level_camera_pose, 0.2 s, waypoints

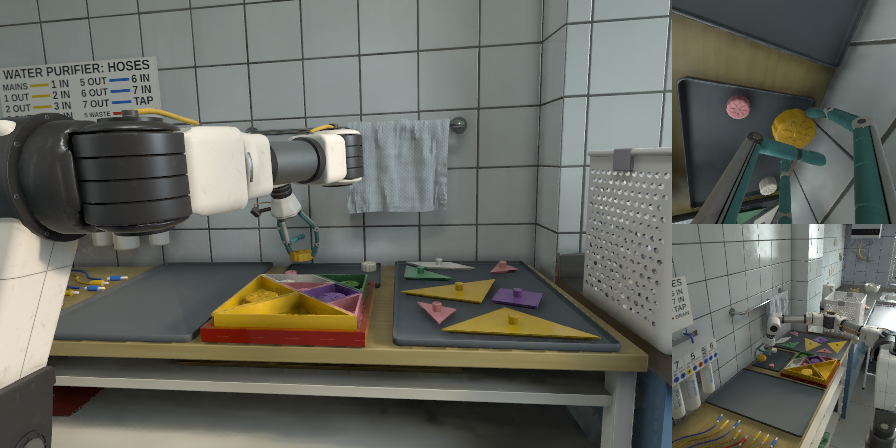R -121 271 1180, 14 93 34, 37 -37 85, 80, tips 0 53 155, 37 22 199, -36 24 200. Base. Camera 324, -1 15 99, 100 4 0
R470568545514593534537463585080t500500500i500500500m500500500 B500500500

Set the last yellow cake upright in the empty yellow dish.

R471561536512595528560471574065i491499499m509499499
